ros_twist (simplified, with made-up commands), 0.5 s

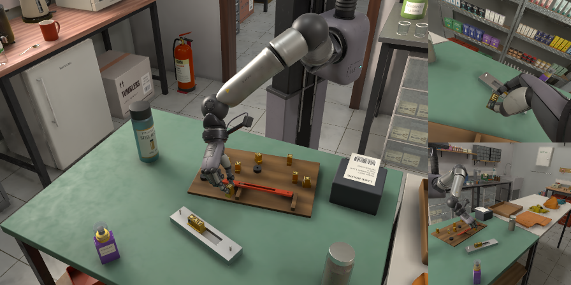R 219 -659 98, 46 14 -88, 28 -96 -1, 5, tips 13 26 105, 14 50 106, 6 37 54, -8 36 48. Base. Camera 752 -1101 749, -64 49 -59, 63 77 -5

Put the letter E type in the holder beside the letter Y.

twist: {linear: {x: 0.028, y: -0.135, z: -0.053}, angular: {x: 0.01, y: 0.00, z: -0.21}}
gripper: {position: 0.000}
thumb: {thumb_x: 0.000, thumb_y: 0.000, thumb_z: 0.000}
index: {index_x: 0.000, index_y: 0.000, index_z: 0.000}
middle: {middle_x: 0.000, middle_y: 0.000, middle_z: 0.000}
ring: {ring_x: 0.000, ring_y: 0.000, ring_z: 0.000}
cmd_vel: {linear: {x: 0.000, y: 0.000}, angular: {z: 0.000}}
